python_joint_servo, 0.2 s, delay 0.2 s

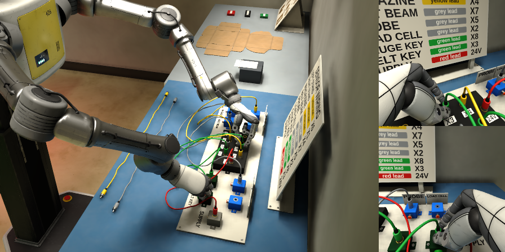R joints 73 55 -97 80 -140 21 -67, 742 -224 64, 19 50 -84, 94 -34 1, 0, tips 16 38 135, 18 61 136, 7 49 68, -11 46 61. L joints 73 31 -102 63 60 -8 84, 822 41 64, -3 -54 -84, -100 9 -2, 0, tips 17 -39 134, 18 -61 136, 7 -48 68, -11 -47 60. Torso joints 821. Base. Camera 908 -1108 926, -20 80 -57, 97 24 1
right.servo_j([1.272, 0.966, -1.697, 1.392, -2.436, 0.373, -1.165])
right.gripper.move(0.000)
right.move_thumb(0.016, 0.038, 0.135)
right.move_index(0.018, 0.061, 0.136)
right.move_middle(0.007, 0.049, 0.068)
right.move_ring(-0.011, 0.046, 0.061)
left.servo_j([1.274, 0.543, -1.772, 1.097, 1.051, -0.147, 1.458])
left.gripper.move(0.000)
left.move_thumb(0.017, -0.039, 0.134)
left.move_index(0.018, -0.061, 0.136)
left.move_middle(0.007, -0.048, 0.068)
left.move_ring(-0.011, -0.047, 0.060)
torso.move(0.821)
base.move(0.000, 0.000, 0.000)

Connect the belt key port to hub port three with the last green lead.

right.servo_j([1.280, 0.974, -1.701, 1.401, -2.428, 0.375, -1.169])
right.gripper.move(0.012)
right.move_thumb(0.015, 0.030, 0.134)
right.move_index(0.016, 0.071, 0.135)
right.move_middle(0.006, 0.047, 0.080)
right.move_ring(-0.011, 0.044, 0.070)
left.servo_j([1.279, 0.549, -1.763, 1.111, 1.044, -0.161, 1.462])
left.gripper.move(0.001)
left.move_thumb(0.017, -0.038, 0.134)
left.move_index(0.017, -0.062, 0.136)
left.move_middle(0.007, -0.049, 0.069)
left.move_ring(-0.011, -0.046, 0.061)
